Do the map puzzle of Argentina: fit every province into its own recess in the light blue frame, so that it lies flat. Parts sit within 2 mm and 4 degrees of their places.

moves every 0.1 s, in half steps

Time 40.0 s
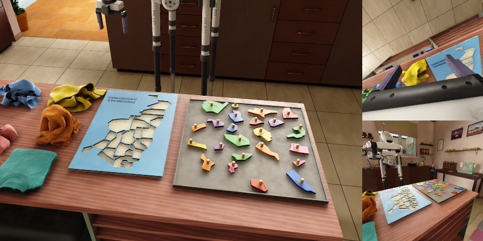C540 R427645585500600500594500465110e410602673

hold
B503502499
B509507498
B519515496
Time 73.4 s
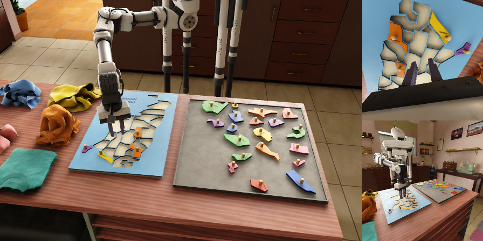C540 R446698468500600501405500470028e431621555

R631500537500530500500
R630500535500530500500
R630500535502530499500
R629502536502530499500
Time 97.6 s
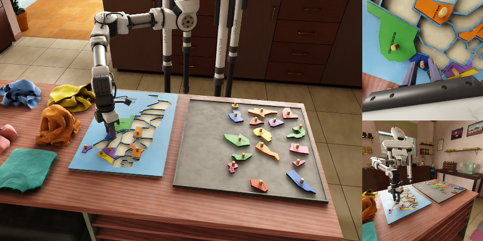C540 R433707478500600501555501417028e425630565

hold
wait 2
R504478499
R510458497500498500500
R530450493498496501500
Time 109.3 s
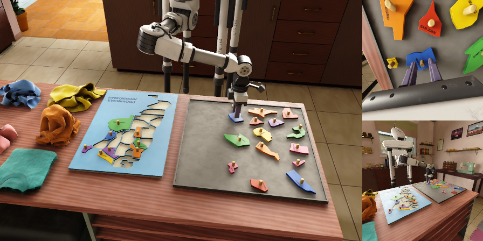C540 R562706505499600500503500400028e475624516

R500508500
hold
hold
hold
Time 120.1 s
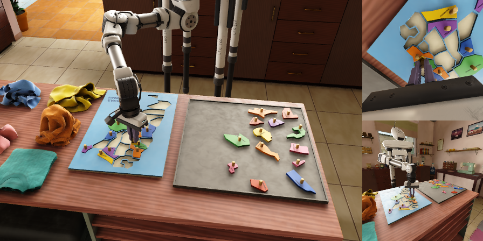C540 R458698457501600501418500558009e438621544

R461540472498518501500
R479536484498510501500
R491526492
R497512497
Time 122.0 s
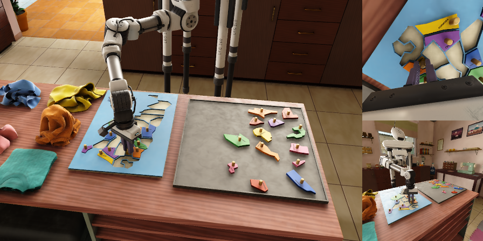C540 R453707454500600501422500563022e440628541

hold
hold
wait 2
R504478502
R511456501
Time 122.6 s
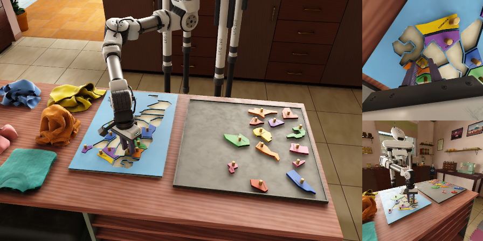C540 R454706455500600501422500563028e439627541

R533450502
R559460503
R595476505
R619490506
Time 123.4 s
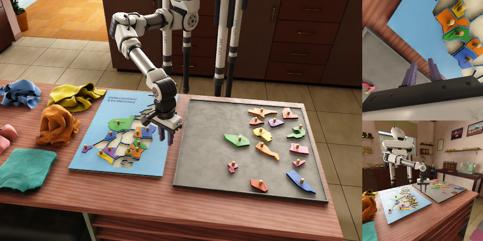C540 R493697456500600500422500563028e449619533

R637500506
R636500507e561506455
R636500507
R637502506
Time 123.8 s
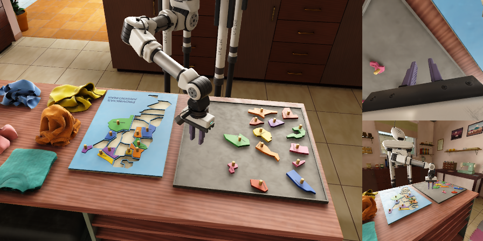C540 R521698457500600500422499563028e462620523

R637500506
R637500506
R636500507
R636500507
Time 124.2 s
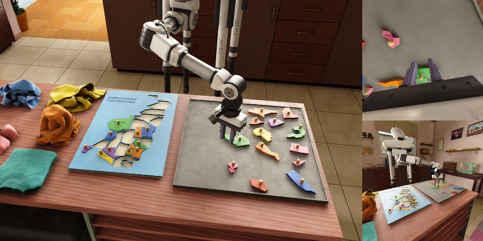C540 R549697458500600501422499563028e481621514

R627500506
R615502504
R593508503
R575512503500500500500
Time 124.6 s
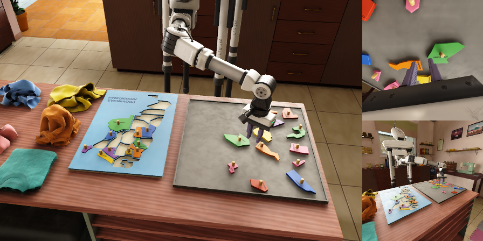C540 R573698459500600501422499563028e500624510

R548514502
R530512501
R513506500
hold
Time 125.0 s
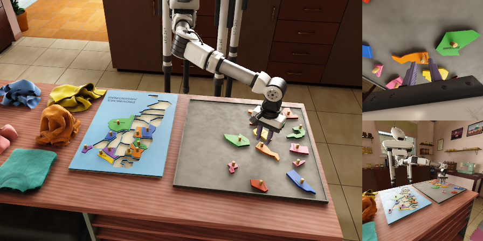C540 R580700460499600501422499563028e507626509

hold
R499512498
R500526500
R500530500
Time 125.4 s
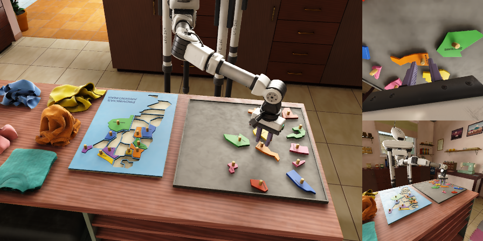C540 R580704460499600501422499563028e507627509

R500524500500500500472
R500516500
hold
R500502500
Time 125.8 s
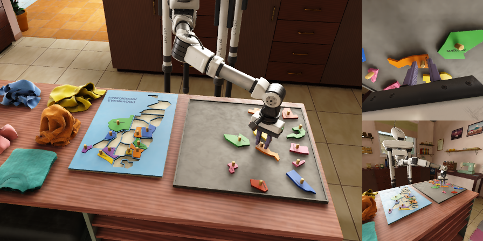C540 R580707460499600501422499563018e508629509

hold
hold
hold
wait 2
R496478501500498500500
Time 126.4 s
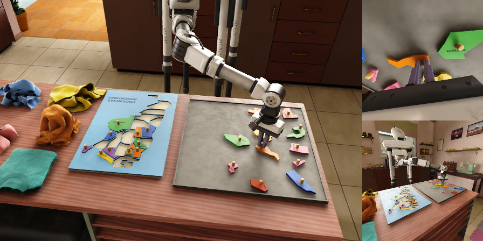C540 R580707460499600501422499563009e508629509

R490456500500496500500
R469448500500486500500
R444458502500476500500
R412474503500464500500
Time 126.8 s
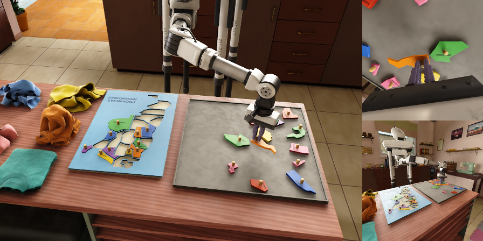C540 R572697460499600500415499553009e501624510

R390488505500454500500
R377498505503448500500
R375500505503448500500
R375500505501448502500
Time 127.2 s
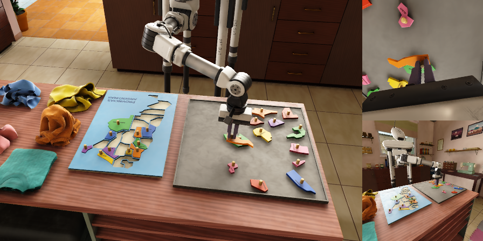C540 R550696461500600501403499524009e480621515

R375500505500446500500
R375500505500446500500
R373502504500446500500
R373500504501446502500
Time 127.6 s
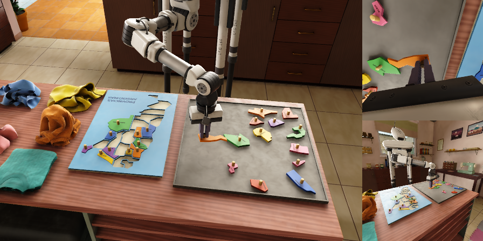C540 R521696462500600500402500481009e461621524

R373500504501446502500
R375500505500446500500
R373500506500446500500
R372500505500444500500
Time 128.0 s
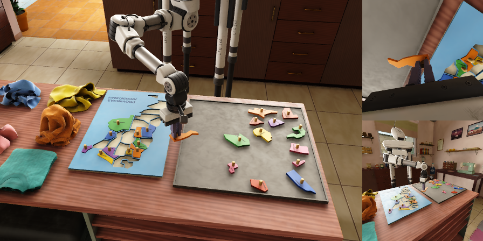C540 R495696463500600501416500446009e446622535

R373500504500444500500
R373500504500446500500
R375500505501446502500
R375500505500446503500
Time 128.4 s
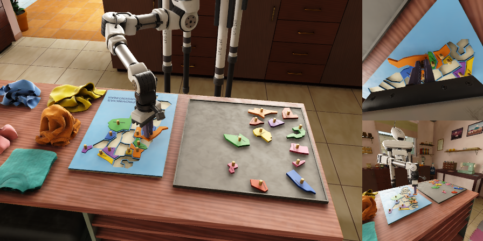C540 R472696464500600501439500421009e436623546

R376502504500446500500
R382506504500450500500
R393512503500454500500
R413526502498460501500
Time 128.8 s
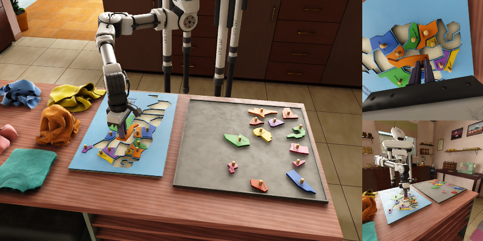C540 R446698466500600500474500403009e431626553

R432536502501470502500
R454534501501480502500
R473524502500488500500
R488514502498494501500
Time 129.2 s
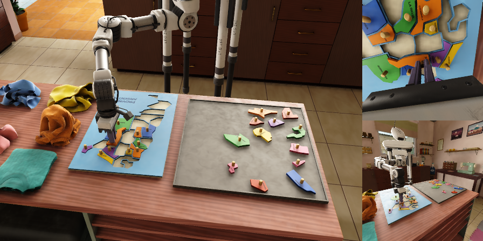C540 R437704466500600501487501401009e430631554

R496504501
hold
hold
R500504500
R500508500
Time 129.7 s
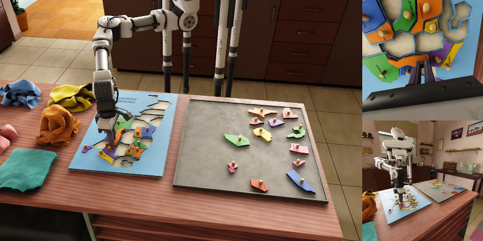C540 R437705466499600500487500401009e430631555

R500510500
R500508500
R500506500
hold
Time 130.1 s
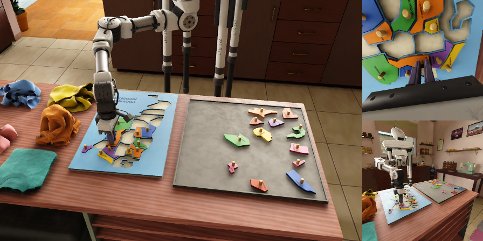C540 R437706466499600500487500401009e430632555

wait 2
R500504500
R500506500500500500519
R500506500
hold
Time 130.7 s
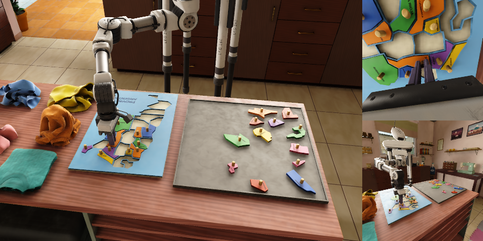C540 R437707466499600500487500401009e430632554

hold
hold
hold
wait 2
R514478501500504500500
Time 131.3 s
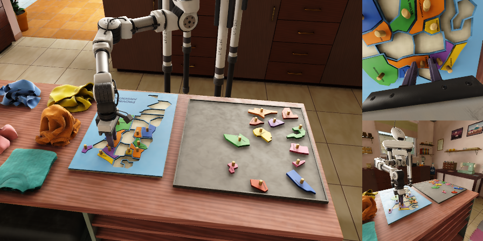C540 R437707466499600500487500401028e430632555

R534456503500512500500
R565448506500524500500
R590460511500534500500
R617478512499542498500
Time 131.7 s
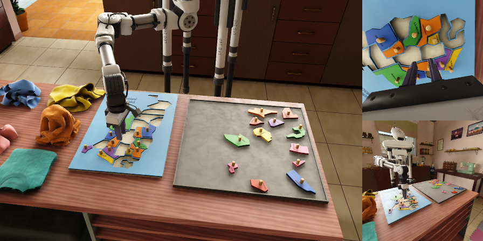C540 R449699467499600500472500404028e430626554

R631490514499548498500
R636498514502552499500
R636500514502552499500
R636500514502552499500
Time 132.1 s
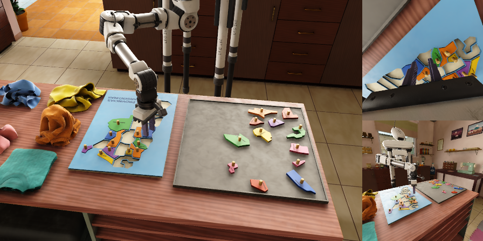C540 R476697470499600500441500419028e435623548

R635500516500552500500
R635500516500552500500
R636500514499552498500
R636500514500552497500
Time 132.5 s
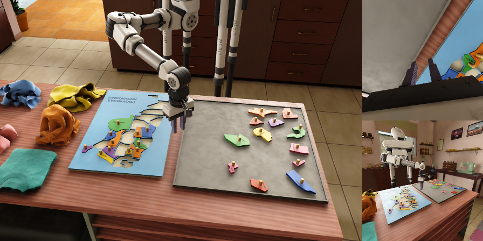C540 R504697473499600500416499446028e444620537

R636500514500552497500
R635500516500552500500
R635500516500552500500e581502441
R636500514500552500500
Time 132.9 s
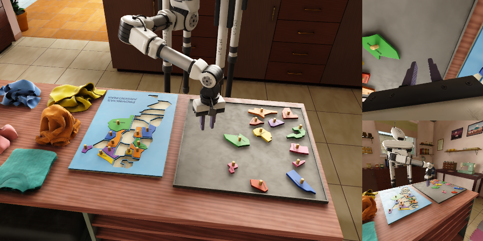C540 R532697476499600500402499479028e459619525

R636500514500552500500
R636500514500552500500
R634500514499552498500
R625500513499548498500
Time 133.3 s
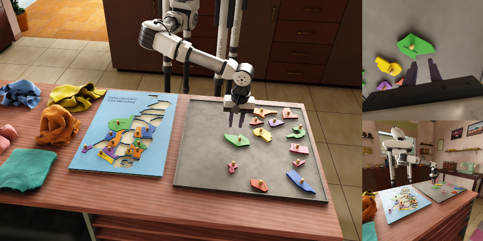C540 R560698478499600501401499516028e480620515

R613502511499544498500
R593506509500536500500
R573512507500528500500
R549514506500518500500
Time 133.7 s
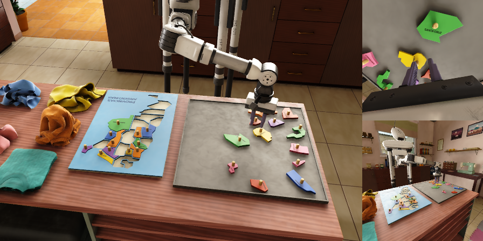C540 R580699480499600501409499541028e497621511

R529512504499512498500
R514506501
R504502499
hold
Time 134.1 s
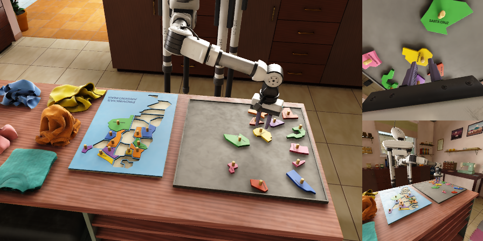C540 R584700481499600500411499546028e501622510

hold
R500512500
R500524500
R500530500
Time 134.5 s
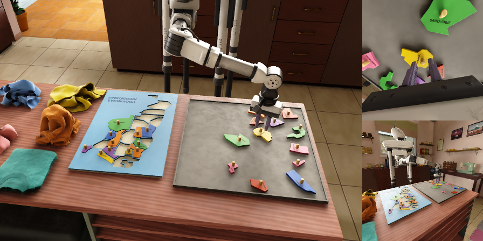C540 R584703481499600500411499546028e501623510

R500524500500500500472
R500516500
R500508500
hold
